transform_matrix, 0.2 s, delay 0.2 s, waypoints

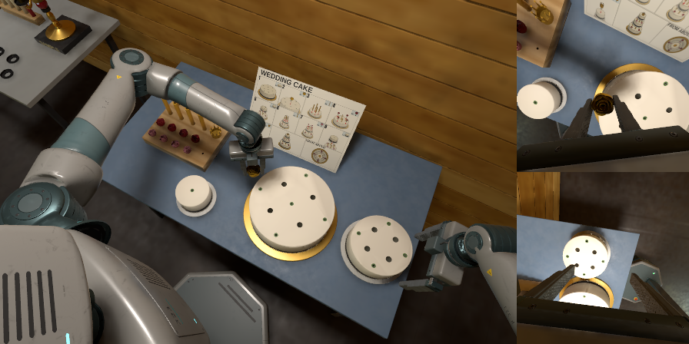R 593 -345 296, -4 13 -99, -97 -26 0, 128. L 533 182 192, 0 0 -100, 75 -67 0, 47. Base. Camera 231 -172 1116, 30 33 -90, 69 -72 -3
right matrix: 0.257 -0.966 -0.035 0.593 -0.956 -0.259 0.134 -0.345 -0.139 -0.001 -0.990 0.296; gripper: 0.128
left matrix: 0.665 0.747 -0.002 0.533 0.747 -0.665 -0.001 0.182 -0.002 -0.001 -1.000 0.192; gripper: 0.047
base: 0.000 0.000 0.000

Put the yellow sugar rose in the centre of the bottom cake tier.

right matrix: 0.257 -0.966 -0.035 0.593 -0.956 -0.259 0.135 -0.345 -0.139 -0.001 -0.990 0.296
left matrix: 0.757 0.654 0.005 0.548 0.654 -0.757 -0.003 0.064 0.002 0.005 -1.000 0.207; gripper: 0.042
base: 0.000 0.001 0.000
